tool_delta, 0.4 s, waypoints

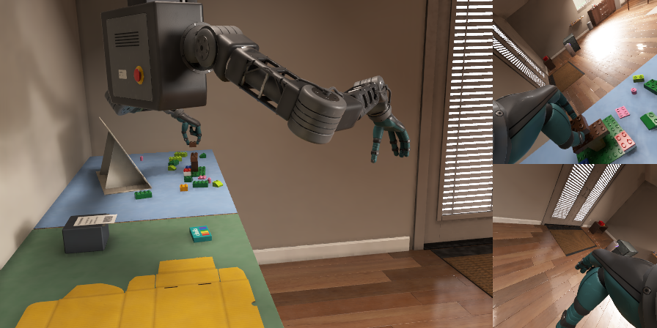R 400 314 1360, 0 100 0, 78 0 62, 96, tips 15 -12 123, 21 106 124, 4 106 125, -13 107 122. L -258 406 2153, 2 100 0, -100 2 -5, 15, tips 15 -25 124, 15 -67 125, 7 -45 63, -10 -42 56. Base. Camera 1334, -1 23 97, 100 3 0

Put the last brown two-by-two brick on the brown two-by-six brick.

R500499500 L496500514500499499485t501487496i502513496m500500500r500500501 B500500500
